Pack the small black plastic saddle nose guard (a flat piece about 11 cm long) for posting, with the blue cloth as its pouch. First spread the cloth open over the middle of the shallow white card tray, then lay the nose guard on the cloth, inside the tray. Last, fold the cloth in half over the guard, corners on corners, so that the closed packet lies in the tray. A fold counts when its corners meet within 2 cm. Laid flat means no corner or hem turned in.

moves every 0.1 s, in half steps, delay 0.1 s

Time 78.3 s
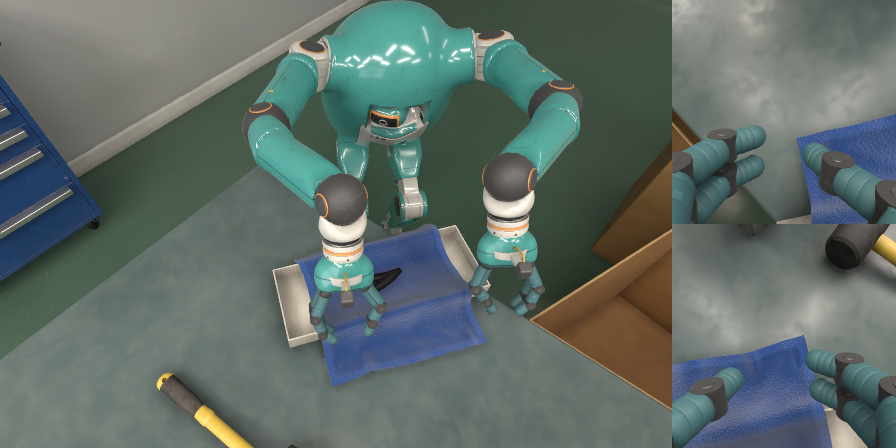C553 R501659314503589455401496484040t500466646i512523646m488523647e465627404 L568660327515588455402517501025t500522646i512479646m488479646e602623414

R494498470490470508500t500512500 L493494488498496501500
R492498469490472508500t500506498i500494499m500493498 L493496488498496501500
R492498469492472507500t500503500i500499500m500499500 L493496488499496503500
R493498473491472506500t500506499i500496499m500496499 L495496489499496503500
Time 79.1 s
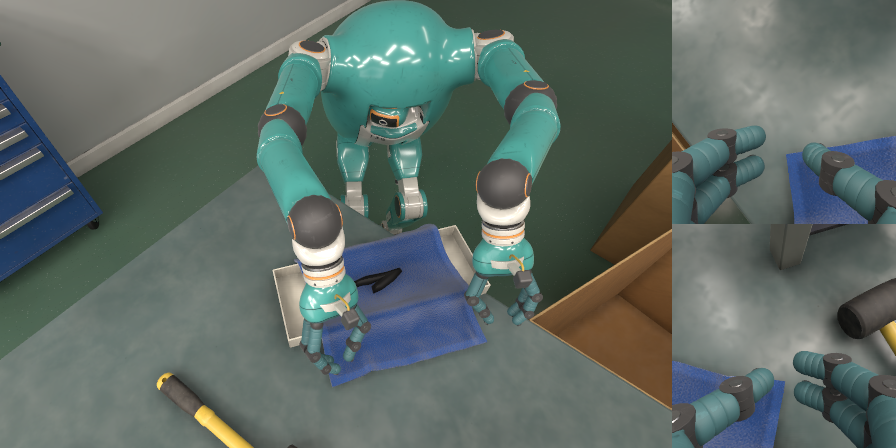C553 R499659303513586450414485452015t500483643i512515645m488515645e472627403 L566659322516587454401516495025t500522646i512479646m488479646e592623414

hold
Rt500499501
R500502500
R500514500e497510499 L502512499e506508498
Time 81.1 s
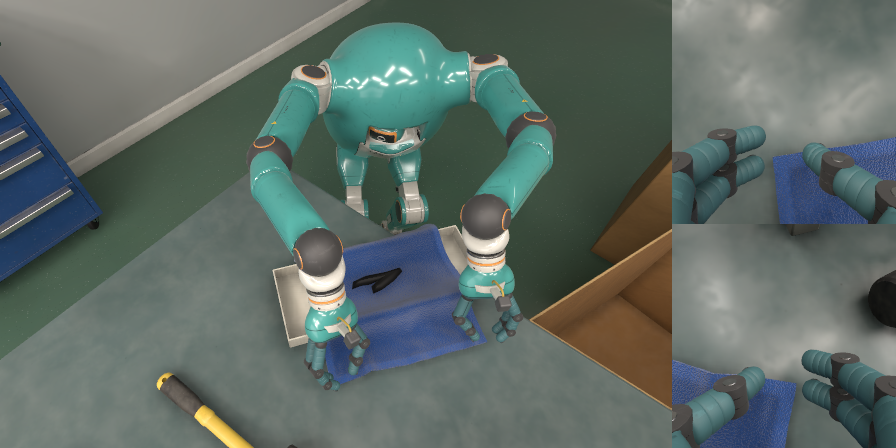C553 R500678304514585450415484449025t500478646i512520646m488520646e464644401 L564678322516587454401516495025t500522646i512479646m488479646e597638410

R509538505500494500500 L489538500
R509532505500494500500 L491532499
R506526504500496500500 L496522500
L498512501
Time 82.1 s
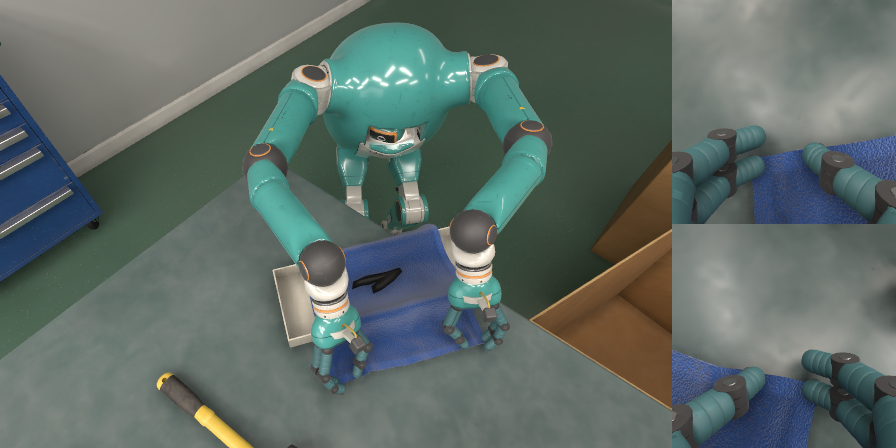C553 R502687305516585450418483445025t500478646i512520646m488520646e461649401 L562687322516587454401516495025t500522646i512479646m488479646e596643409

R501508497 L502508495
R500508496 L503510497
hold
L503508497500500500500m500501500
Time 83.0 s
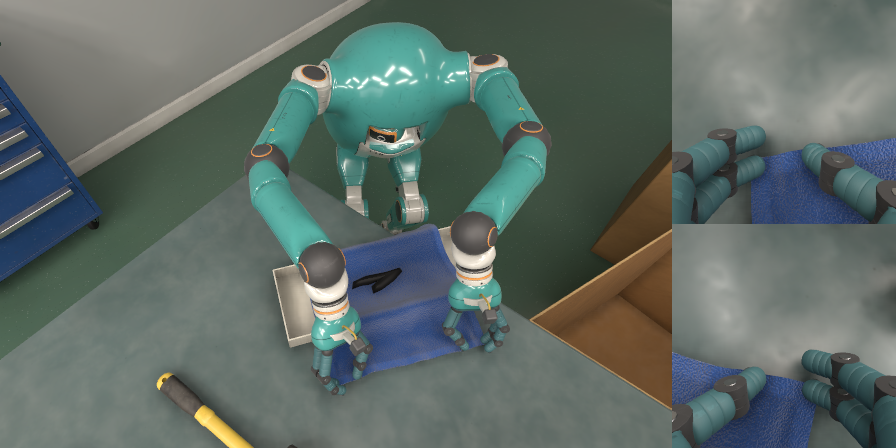C553 R502687305516585450418484445024t500479645i512520646m488520647e462650400 L562687321515587454401515495024t500521645i512480646m488480646e596643409

R506508500497500508500t500504500i500496500m500495500 L494510496501500491500t500496500i500504500m500505500
R508510499497500508500t500504500i500496500m500495500 L494510496501500491500t500497501i500504500
R509510501497500508500t500504500i500496500m500495500 L493512494503500490500t500497501i500504500m500505500
R507510501497500508500t500503501i500496501m500494500 L493512494501500491500t500497501i500504500m500505500
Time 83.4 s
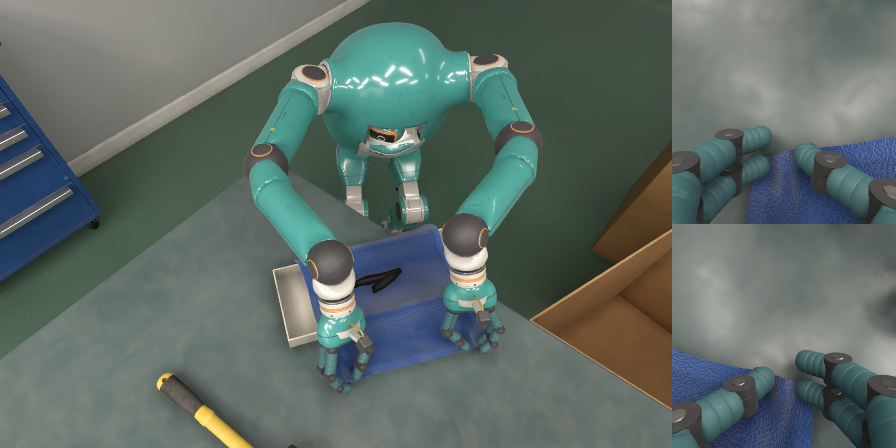C553 R504688305513584448419478446012t500486645i512515646m488515647e461650400 L561687321520586454402520495014t500515644i512484646m488483647e591643409

R506510500498500505500t500503501i500496501m500494500 L494512496t500497501i500504500m500505500
R508510499t500503501i500495500m500493499 L494512496t500498501i500504500m500506499
R508512499t500504500i500494499m500493499 L494512496502500499500t500497501i500504500m500502499
Rt500504500i500494499m500498499 L496512495t500497501i500504500
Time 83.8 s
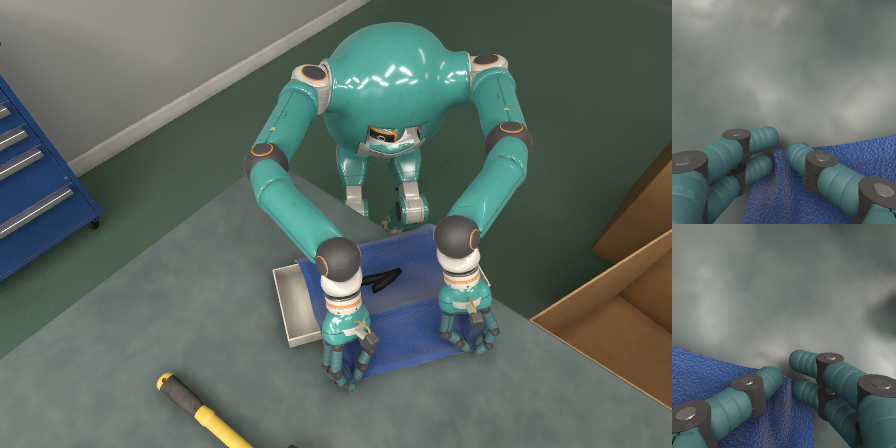C553 R505688305509583446420474446004t500491645i512511647m488513648e461649400 L559687320524585453403524495006t500510645i512489646m488484647e587644410

Rt500504500i500495500 Lt500497501i500504500
Rt500504500i500495500 L498512496t500496500i500504500m500502499
Rt500504500i500495500 Lt500496500i500504500m500501499
Rt500503500i500497500m500498499 Lt500496500i500505500
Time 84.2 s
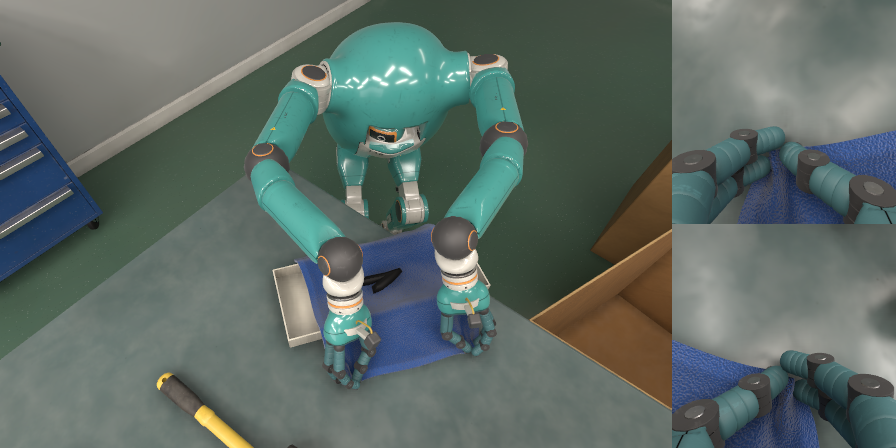C553 R505688305509583446420474446000t500494645i512505647m488513647e462649400 L559688320524585454403525495000t500505645i512493646m488483647e585644410

Rt500511495i500491496m500489496 Li500505500m500501500
Rt500521488i500483491m500480492 Li500506499m500500501
Rt500528481i500477486m500474488 Lt500495497i500506497m500505498
Rt500526482 L501510497t500484491i500514492m500514495
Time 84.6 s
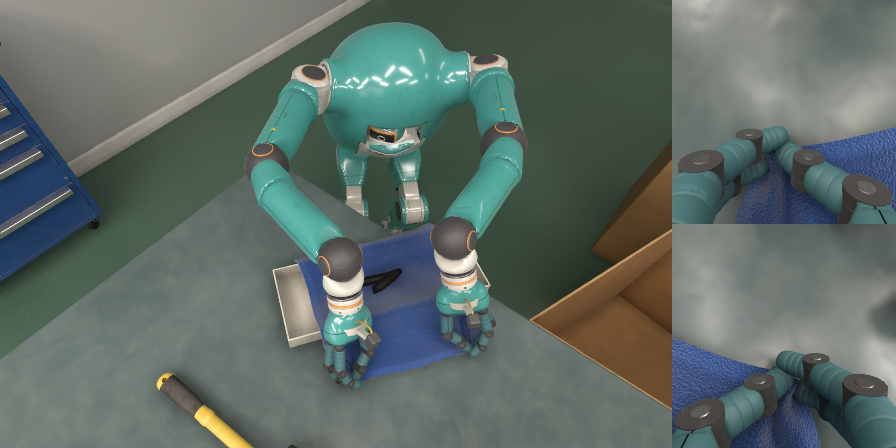C553 R505688305509583446420474446000t500499644i512502646m488512647e462649400 L559688320524585454403525495000t500503645i512495648m488482647e585644410

Rt500524483 Lt500475484i500522488m500522491
Ri500480488 Lt500474482i500523487m500523491
hold
Lt500478484
L497508499501500502500i500520488
R502504499505506496500 L497502499500496506500
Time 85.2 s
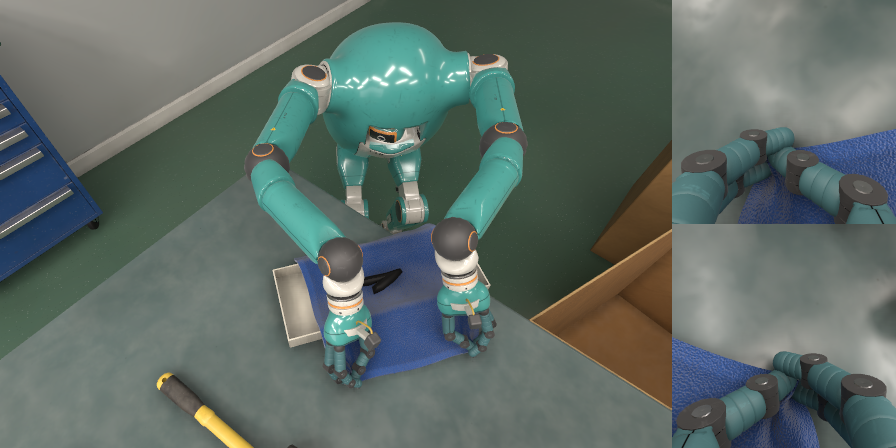C553 R505688305509583446420474446000t500500644i512501645m488512646e462649400 L559688320524585454403525495000t500498643i512499646m488485645e585644410

R502496499507512491500 L498494501498490512500
R502484499508518484500 L499482503495484515500
R499472498509524479500 L502470504495480519500
R499464498511526478500 L502464504494478522500
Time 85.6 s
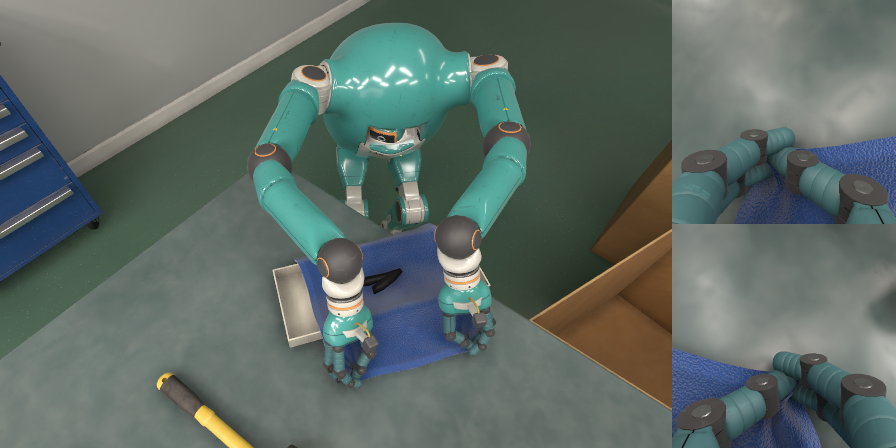C553 R506686305510585448414481452000t500500644i512501645m488511646e463648400 L559686320522586454402518488000t500498643i512499645m488486645e586643410

R499464498511526478500 L502464504494478522500
R499460498508520484500 L503460501493484516500
R498454496504514490500 L502452499494490511500t500478484
R503448497500508494500 L502446499
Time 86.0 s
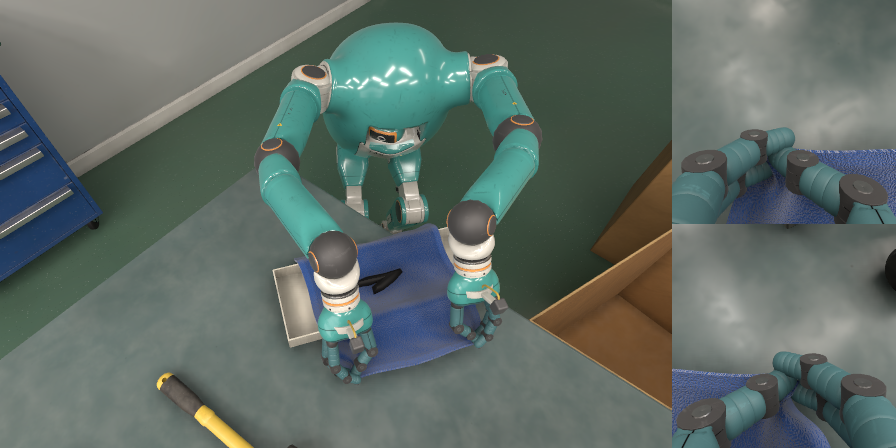C553 R505678305514587452405498468000t500500644i512501645m488511646e468644400 L559678321516587453404503473000t500498643i512499645m488486645e591639410

R500446496497502497500 L503446497496498500500
R500454496496500500500 L500454496
R500464496 L503466497497500499500
R500480496498500501500 L499480498
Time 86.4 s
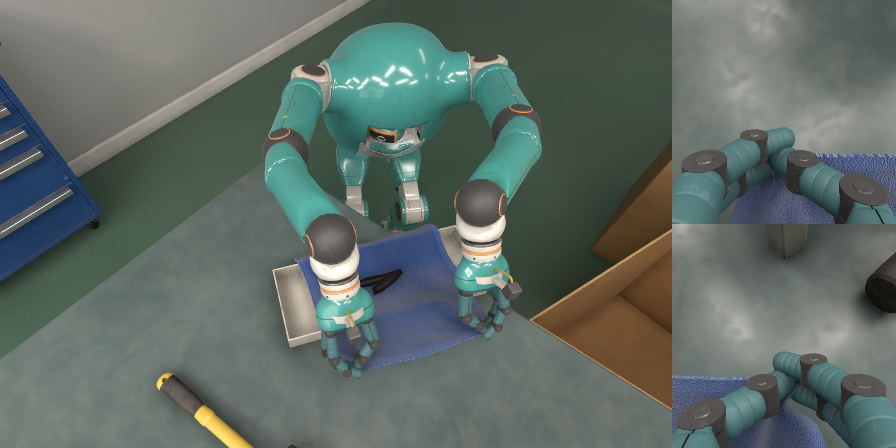C553 R506667304515585450404501471000t500500644i512501645m488511646e473639400 L560667320515585450404500470000t500498643i512499645m488486645e587634412

hold
hold
hold
L502500499
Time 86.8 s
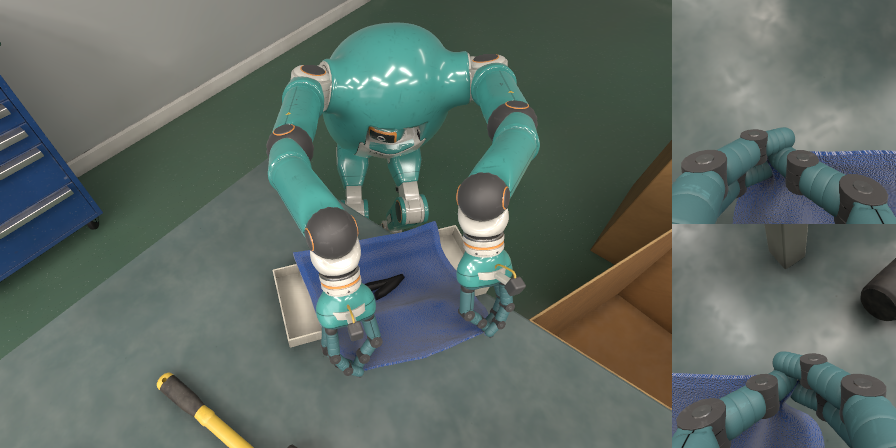C553 R506664303515585450404500471000t500500644i512501645m488511646e475637401 L559664320515585450404500471000t500498643i512499645m488486645e586633413

hold
hold
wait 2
R493492520497500499500 L495492519497500499500
R486484540495500498500 L488486539495500498500
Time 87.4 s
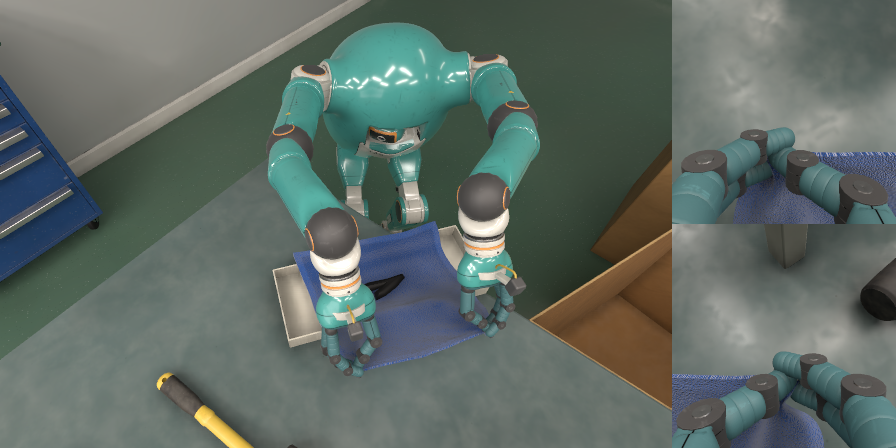C553 R505664305515585449404500471000t500500644i512501645m488511646e470637401 L559663321515585449404500471000t500498643i512499645m488486645e589632412

R481478560492498497500 L483480559492502497500
R481478570490498497500 L480478568490502497500
R476480579490498496500 L480480577490500497500
R475484586490498496500 L475486586490500496500
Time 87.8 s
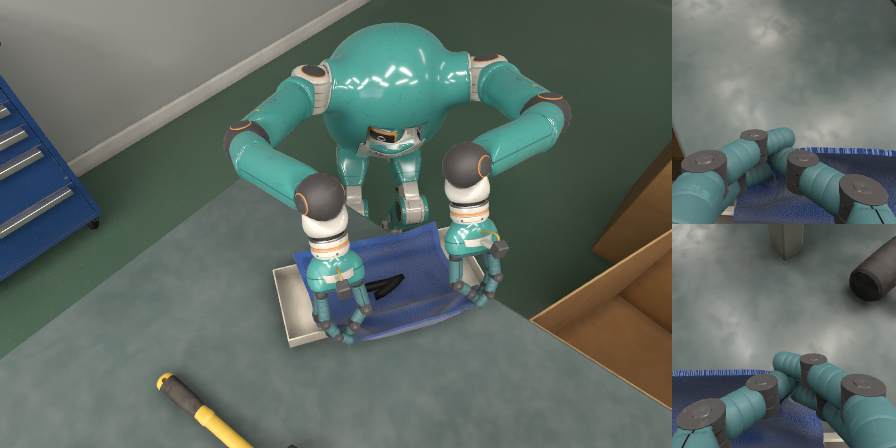C553 R502660317517581444404500470000t500500644i512501645m488511646e453638405 L556659333517581444404500471000t500498643i512499645m488486645e601629413

R472494591487500495500 L472496591487502495500
R471504594483500494500 L471506594483502496500
R471518592480498493500 L471518592481502495500
R473528587477498492500 L471530587480502493500
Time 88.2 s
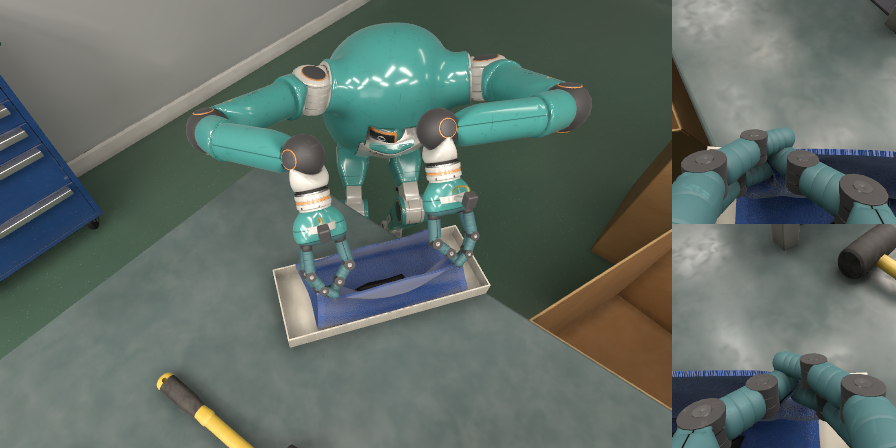C553 R496659337521573434405500470000t500500644i512501645m488511646e431640418 L550659353518573434404499472000t500498643i512499645m488486645e610625416

R475542577475498491500 L473542578475502493500
R480550567473496492500 L479552569470502491500
R482552561473496492500 L482552561470502491500
R484546556473498492500 L481546555474502493500e457504494
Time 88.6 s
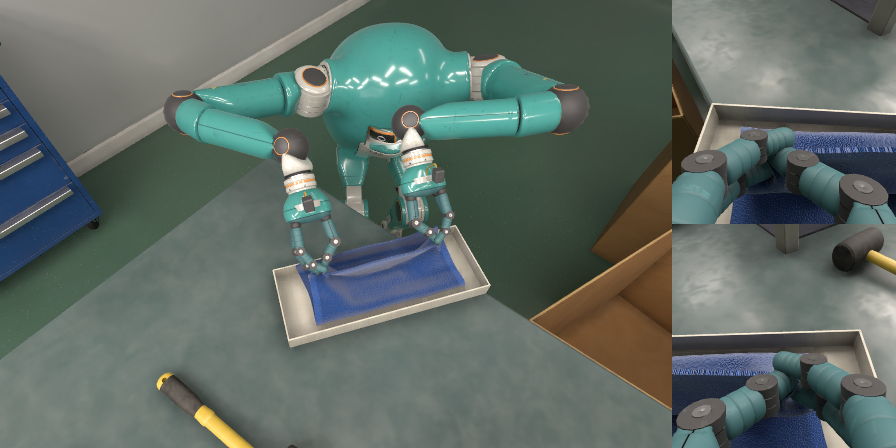C553 R491668353526557422405500468000t500500644i512501645m488511646e414642436 L545668369521556420403500475000t500498643i512499645m488486645e609626415

R486536551477498492500 L484536550478500494500e452488500
R487528547482498492500 L484526545483500494500e451490501
R489518537487498495500 L487518538485500495500e455494501
R492512527490498497500 L492514529490500497500e467492503
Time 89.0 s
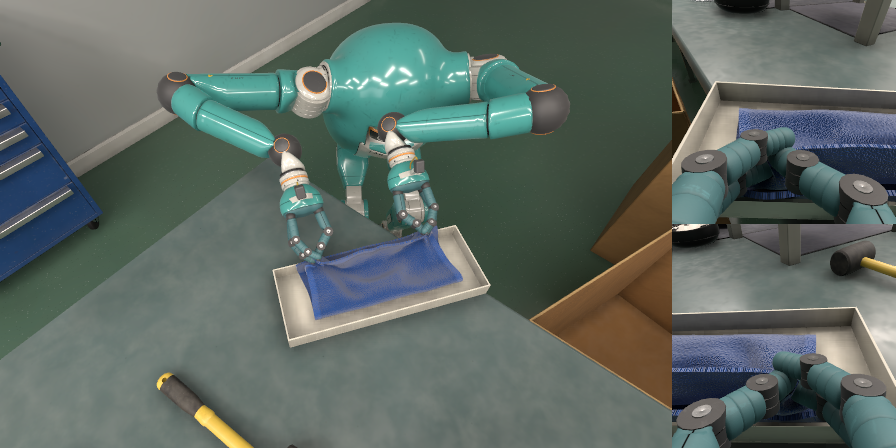C553 R487676364531541414406501467000t500500643i512501645m488511646e406640453 L541675381522540411403500476000t500498643i512499645m488486645e597625415

R496506517 L496508517e480492504
R499502507497500499500
hold
L500500500500500500500
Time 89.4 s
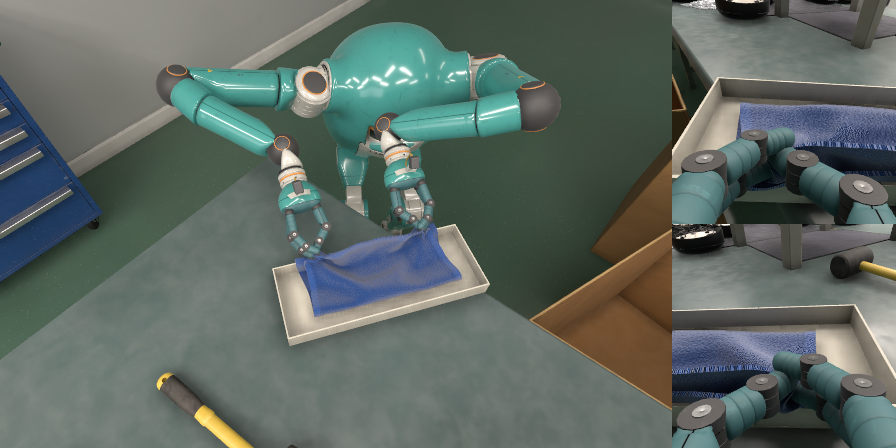C553 R487676367531538413406500466000t500500643i512501645m488511646e405639455 L541676383522538410403500476000t500498643i512499645m488486645e594624415

L500500500
hold
Rt500517488i500486491m500481491 Lt500484488i500514491m500516493
Rt500500497i500502498m500494497 Lt500502498i500498498m500505498
Rt500482502i500516501m500507500 Lt500519502i500484501m500495501
Rt500479502i500517501m500511500 Lt500523503i500483501m500492501
Rt500477503i500517502m500513501 Lt500525503i500483502m500490502
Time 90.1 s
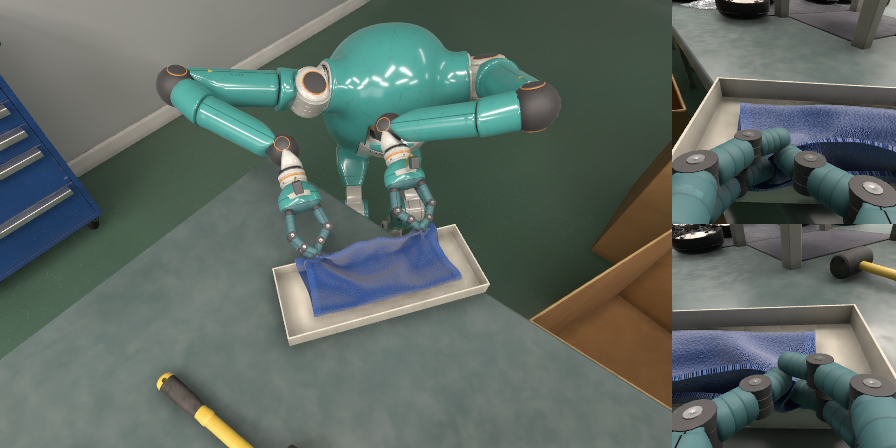C553 R487676367531538413406500466000t500492643i512507645m488512646e405639455 L541676383522538410403500476000t500506643i512493645m488486645e594624415

Rt500487501m500511501 Lt500513501m500492501
Rt500496501m500506501 Lt500504500m500494501
Rt500501500m500501500 Lm500496501
Rm500498500 Lt500498500
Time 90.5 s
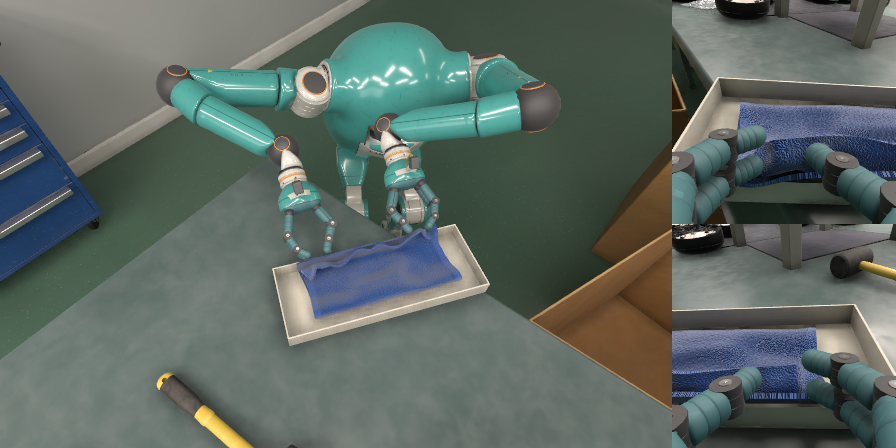C553 R487676367531538413406501466029t500476646i512521647m488524647e406639455 L541676383522538410403500476028t500523645i512479647m488477647e594624415

hold
Rt500501500 Lm500499500
hold
Lm500501500
hold
Rm500499500 Lm500502500
R498494501505500502500 L500494500504500500500t500498499i500502499m500502499
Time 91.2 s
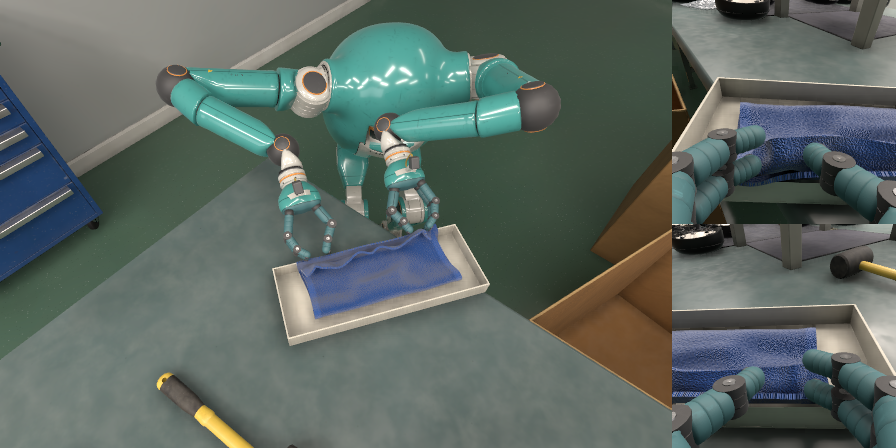C553 R487676367531538413406500466026t500478646i512521647m488521647e405639455 L541676383522538410403500476027t500522645i512479647m488477647e594624415

R498484501515500505500 L501484502514500503500t500500501i500501500
R497474499523502508500 L503474501525498507500i500500501
R497468497530502509500 L504468500530498509500i500499500m500501500
R495470493534500510500 L507470497534500510500
